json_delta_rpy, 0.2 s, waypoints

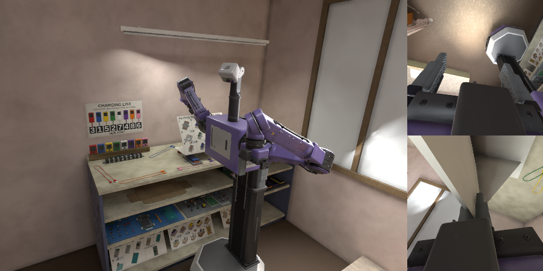R -95 -589 297, -53 43 -73, 2 -86 -51, 7. L 309 462 349, 0 0 -100, 0 -100 0, 94. Base. Camera 867 1049 753, -49 -82 -30, -86 50 4

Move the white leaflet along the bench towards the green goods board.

{"right": {"position": {"x": -0.7, "y": 0.0, "z": 0.4}, "rotation": {"roll": -0.3, "pitch": 0.1, "yaw": 0.0}, "grip": 0.00}, "left": {"position": {"x": -0.8, "y": 0.8, "z": 0.4}, "rotation": {"roll": 0.0, "pitch": -0.1, "yaw": 0.0}}, "base": {"forward": -114.4, "left": 0.0, "turn_left": 0.1}}
